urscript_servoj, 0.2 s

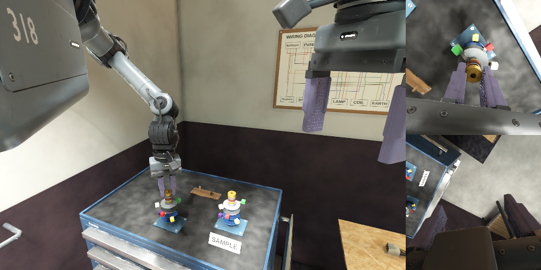R joints 147 6 -138 122 -30 31 -162, 387 -64 455, 0 0 -100, 0 -100 0, 94. L joints 25 82 -75 123 -48 -32 -154, 216 381 133, 0 0 -100, -100 3 0, 25. Torso joints 770. Base. Camera 149 -244 542, 28 90 -33, 95 -31 -3
servoj([2.5637, 0.0973, -2.4170, 2.1281, -0.5177, 0.5469, -2.8240]) # right
rq_move(0) # right
servoj([0.4351, 1.4284, -1.3111, 2.1440, -0.8450, -0.5503, -2.6880]) # left
rq_move(187) # left
set_torso([0.770])
set_base([0.000, 0.000, 0.0000])

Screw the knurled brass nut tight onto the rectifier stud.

servoj([0.4365, 1.4287, -1.3128, 2.1442, -0.8441, -0.5504, -2.7961]) # left
rq_move(254) # left
set_base([0.000, 0.000, 0.0001])
